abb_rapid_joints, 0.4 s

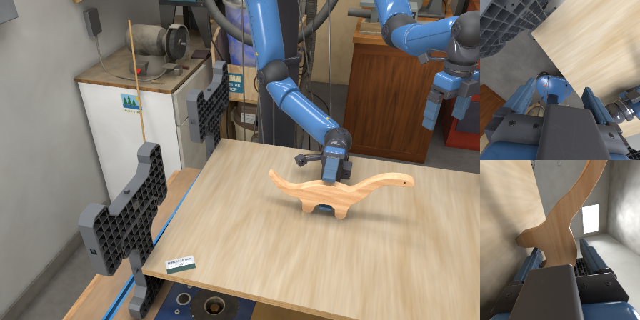R joints -5 10 71 -98 -50 12, 643 -335 1070, 72 -70 0, 0 0 100, 76. L joints -20 47 68 0 -115 20, 638 15 1165, 0 0 -100, 0 -100 0, 94. Torso joints 845. Camera 1202 -828 1677, -73 36 -58, 45 89 -2
T_ROB_R: MoveAbsJ [-5.2,9.6,71.3,-97.7,-49.9,11.9], vmax, fine, tool0;
T_ROB_R: g_MoveTo 75.7;
T_ROB_L: MoveAbsJ [-19.8,46.7,68.5,0.0,-115.2,19.8], vmax, fine, tool0;
T_ROB_L: g_MoveTo 94.0;
Set_torso [845.0];

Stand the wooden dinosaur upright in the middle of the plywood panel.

T_ROB_R: MoveAbsJ [-7.8,6.8,75.0,-96.4,-52.4,10.6], vmax, fine, tool0;
T_ROB_L: MoveAbsJ [-19.8,46.6,68.6,0.0,-115.2,19.8], vmax, fine, tool0;
